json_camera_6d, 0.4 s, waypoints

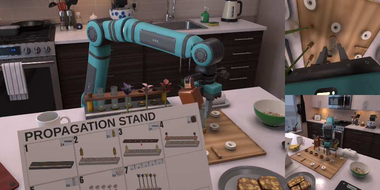R 217 62 1033, 1 91 42, 63 32 -71, 33. Camera 582, -1 -91 -42
{"arm": {"position": [0.217, 0.062, 1.033], "rotation": [0.777, -0.269, 0.569, 0.630, 0.323, -0.706], "gripper": 0.033}}

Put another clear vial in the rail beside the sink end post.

{"arm": {"position": [0.218, 0.062, 1.033], "rotation": [0.777, -0.270, 0.569, 0.630, 0.323, -0.706], "gripper": 0.027}}
